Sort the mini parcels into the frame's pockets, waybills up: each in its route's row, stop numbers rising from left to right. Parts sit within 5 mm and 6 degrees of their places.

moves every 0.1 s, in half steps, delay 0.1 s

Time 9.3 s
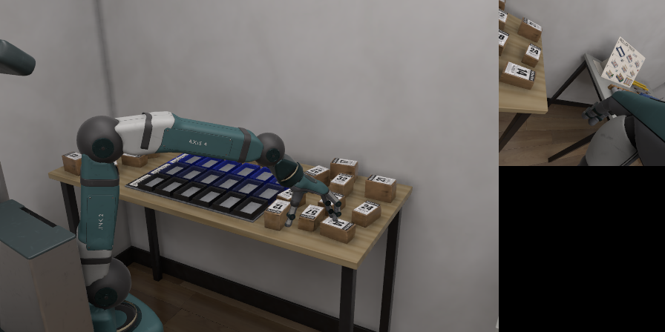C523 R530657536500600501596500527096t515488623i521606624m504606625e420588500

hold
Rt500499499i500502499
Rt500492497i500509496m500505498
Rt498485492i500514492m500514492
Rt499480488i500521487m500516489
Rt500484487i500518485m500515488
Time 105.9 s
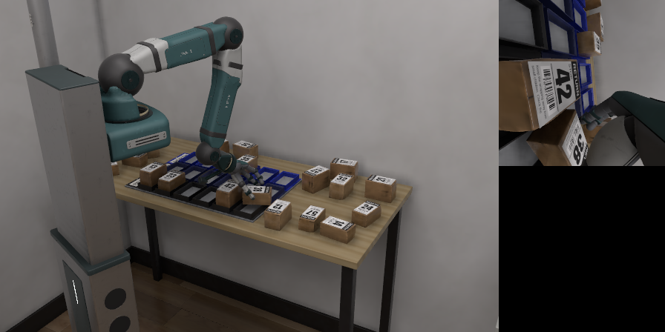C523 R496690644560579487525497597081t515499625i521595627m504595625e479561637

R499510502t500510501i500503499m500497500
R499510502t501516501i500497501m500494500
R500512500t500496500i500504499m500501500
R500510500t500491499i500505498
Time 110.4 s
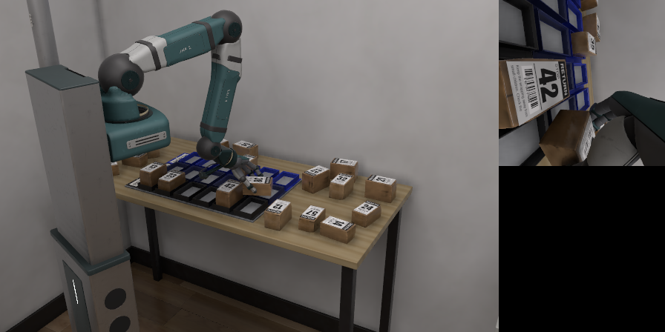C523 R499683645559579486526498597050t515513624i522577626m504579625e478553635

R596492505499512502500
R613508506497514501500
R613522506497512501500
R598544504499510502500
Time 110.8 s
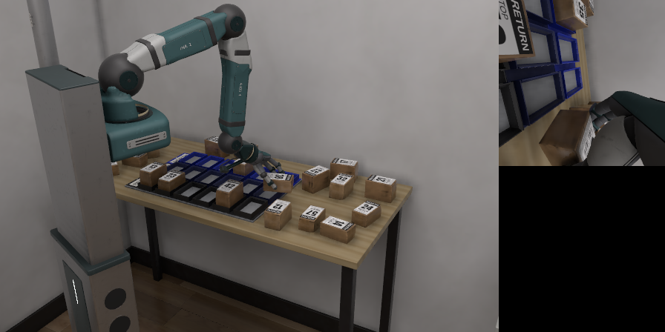C523 R520685646557580479535500594050t515513624i522577625m504579625e482552628

R579560502500508500500
R549564502500506500500
R522554501
R504532500
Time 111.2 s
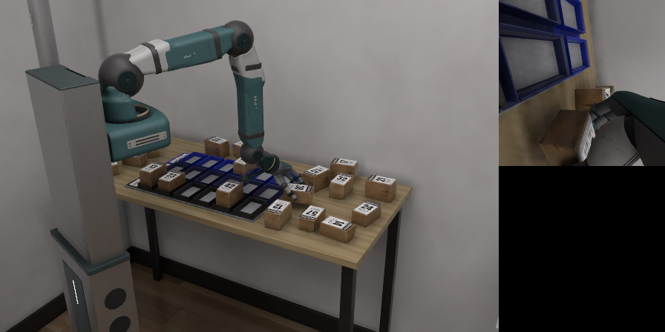C523 R532697646555580477539500592050t515513624i522577625m504579625e486565626

hold
hold
hold
R499500502
R500504500
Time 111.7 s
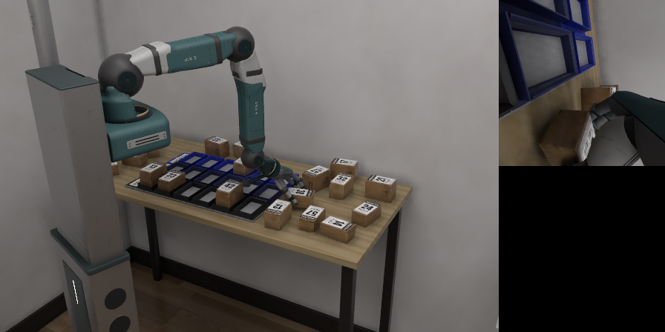C523 R532698646556580477539500592050t515513624i522577625m504579625e486566626

R500508500
R500510500
R500510500
R500510500
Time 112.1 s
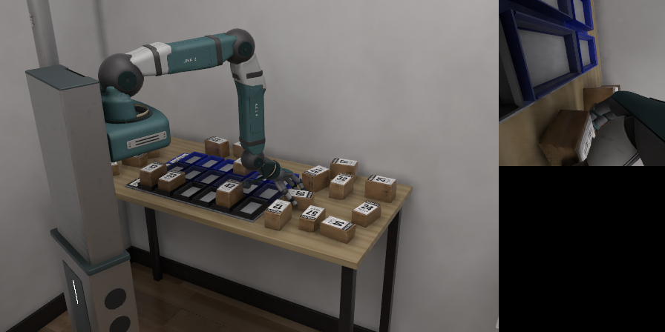C523 R532700646556580477539500592050t515513624i522577625m504579625e487568627

R500510500
R498510499
R498514499
R502500501500500500500
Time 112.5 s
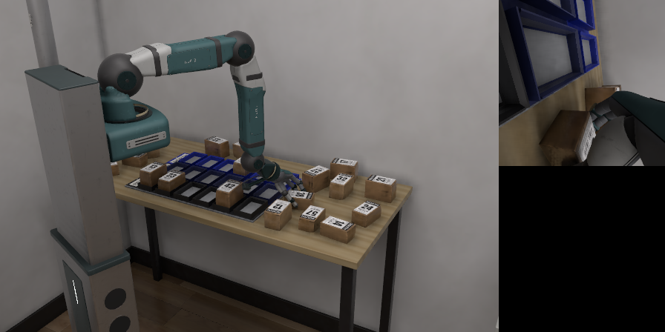C523 R532701647556580477539499592050t514512624i521576625m504578625e487569627

R500498500
hold
hold
hold
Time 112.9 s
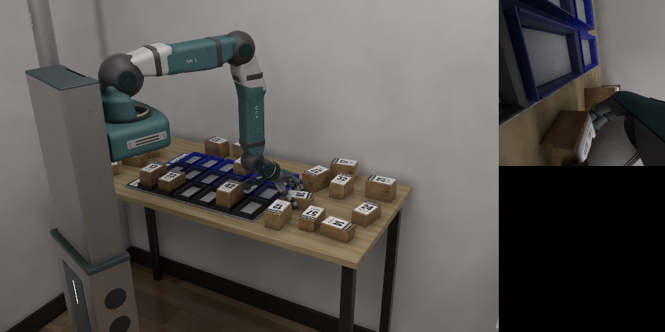C523 R532701647556580477539499592050t515512624i521576625m504578625e487569627

hold
R498500499499500502500t502525496i499485497m500494499
Rt501511499i499493499m500497500
R501498498t500499500i500501500m500501500
R501498498t500497500i501502500m500502500
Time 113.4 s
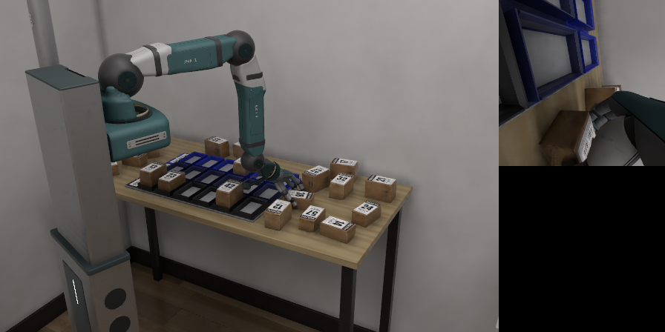C523 R532701647556580477539500592052t515511624i521577625m504579625e487569627

Rt500496500i501504500m500504500
R500496500t500489500i500515500m500513500
Ri500515500
R500494500t500494500i499510500
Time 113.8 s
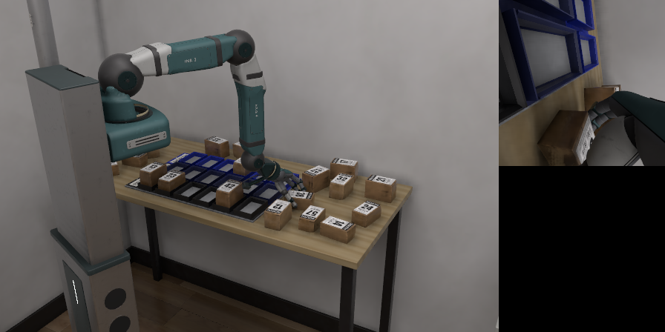C523 R532700647556580477539500592074t515502625i522591626m504590625e487568627

R500478500i500502500
R500460500
R500446500t500501500
R503442499
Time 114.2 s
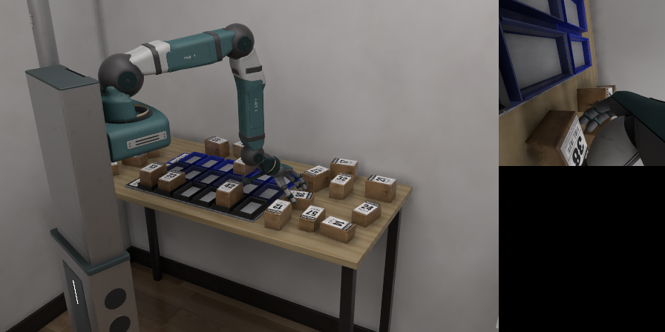C523 R532693647556580477539500592077t515500625i521593626m504593625e486561626

R503446499
R501456498
R500474500
hold
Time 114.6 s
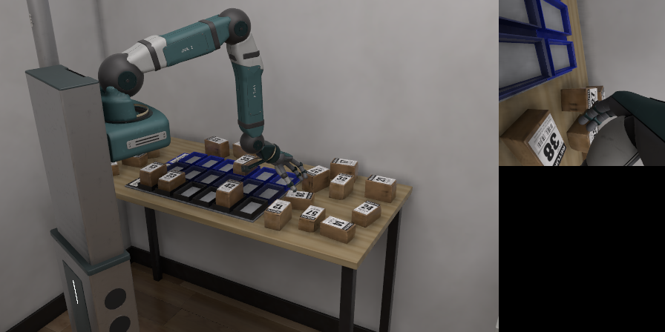C523 R532684647556580477539500592077t515501625i522593626m504593625e484552625

hold
hold
R501498498510510506500t500488499i500512499m500513500
R504498497521522512500t500481495i500521494m500521496
R506496497533534518500t500483494
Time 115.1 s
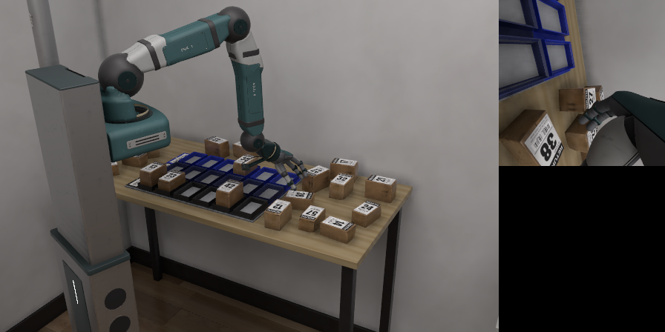C523 R532684647552582478543497590092t515493624i522601625m504600625e484552625

R506496497542544523500t500490495
R506496497548550524500m500503499
R507498495548550524500
R506498494548550524500
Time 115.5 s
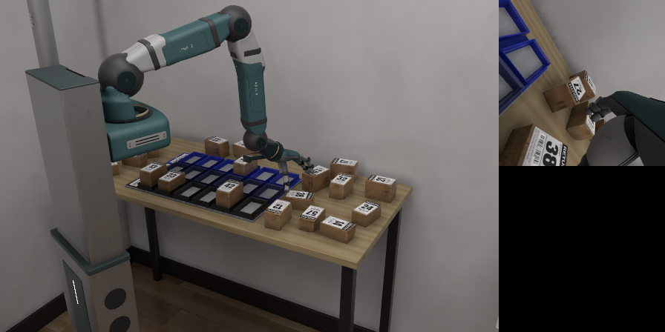C523 R533684646533594492570481569096t515480620i522614620m504614621e485551622

R506498494549550523500t500500499
R506500494549550523500
R504502493549550523500
R504502493551550524500
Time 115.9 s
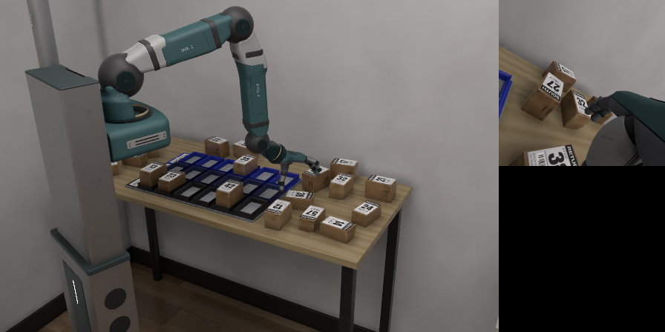C523 R533684646518597516592478531096t515480619i522614620m504614621e487552619

R502504492552550522500
R502504492550550521500
R502506492548546520500
R503508495539538517500
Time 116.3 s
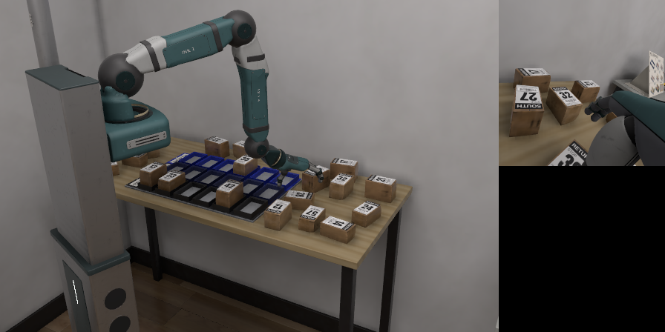C523 R533684646514588545599489490096t515480619i522614620m504614621e488555618

R502510497528528511500
R502506497515516506500
hold
hold
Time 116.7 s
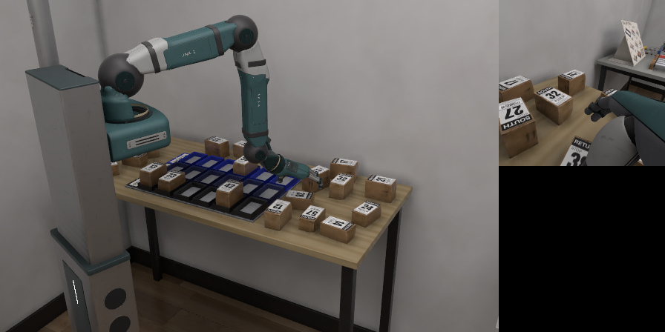C523 R534685646516580557596500473096t515480619i522614620m504614621e489557618

R500500500500500500500
hold
R500502500
R498512499504502497500
R497522498508506498500
R497530498508506498500
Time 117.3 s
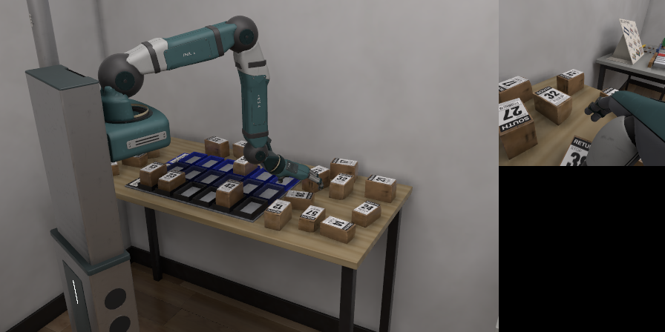C523 R534687646517579559596500471096t515480619i522614620m504614621e490560618

R498532499
R498520499
hold
R501500498
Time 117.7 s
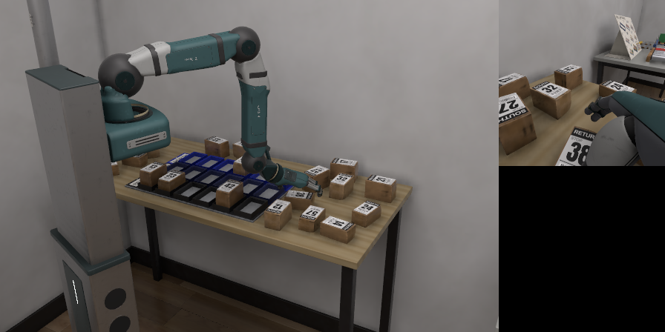C523 R533692646519577561595500470096t515480619i522614620m504614621e490565618

hold
R500502500
R500506500
R500508500t500504503i500495503m500495503
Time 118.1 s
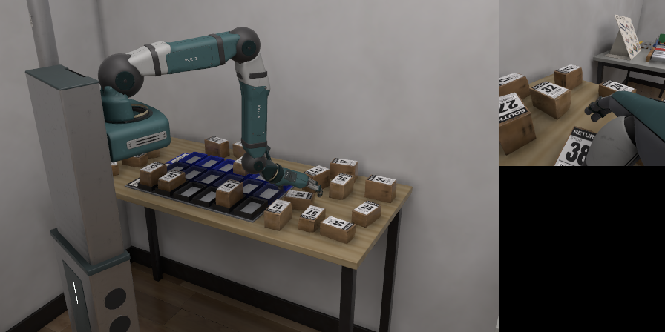C523 R533692646519577560595500470096t515480619i522614620m504614621e490566618

R500510500
R500512500t500505503i500495503m500495503
R500512500t500506503i500494503m500495502
R500512500t500507502m500495501
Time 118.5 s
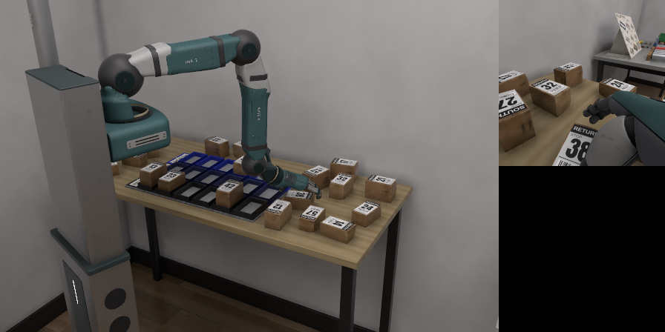C523 R533694646519577560595500470096t515485622i522609623m504608624e491568618

R500512500t500506502i500495502m500495501
R500512500t500503501i500496501m500495500
R500510500i500495501m500495500
R500510500i500495500m500495500
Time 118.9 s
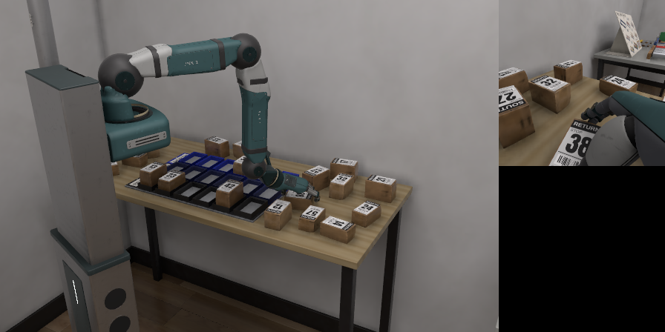C523 R533697646519577560595500470096t515490624i521602625m504602625e491570618

Rt500497499i499500500m500495500
Rt500507502i499498501m500499500
R498502499t500515503i499494502m500498500
R498502499t500521504i500489503m500496501
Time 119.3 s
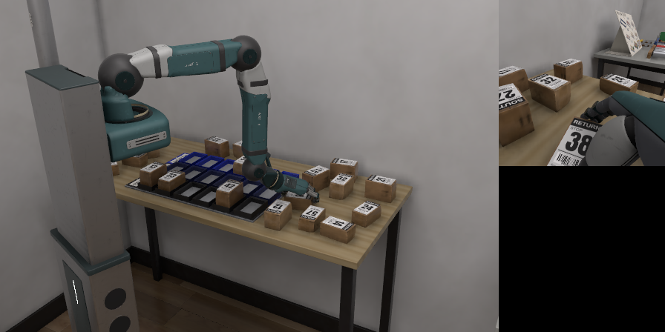C523 R533698646519577560595500470096t516490624i521601625m504600625e491571618

Rt499519503i500488502m500494500
Rm500493501
R502504501497498501500i499487502
R503506504484488505500i499489502
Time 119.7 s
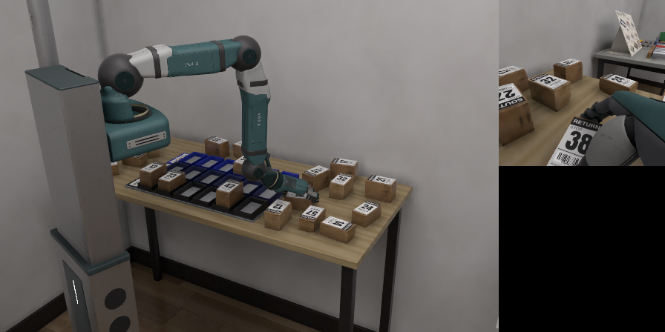C523 R533698646519577560595500470092t516493624i522600626m505600625e491571618

R504508505470478509500
R504508509461468508500
R503508511457462508500t495517502
R500506512456456505500
